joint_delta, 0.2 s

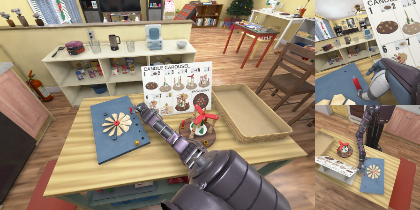R joints 15 27 -6 82 -1 -39 99, 607 -338 68, 73 33 -60, 41 -91 0, 26, tips 13 13 105, 13 66 106, 5 37 62, -8 34 55, -18 33 50. Torso joints 776. Base. Head -43 44. Camera 110 -59 641, 52 -49 -70, -69 -73 0

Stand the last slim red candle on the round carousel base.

R520480495460482521500493t500505500i500495500m500500500r500500500l500500500 B500500500
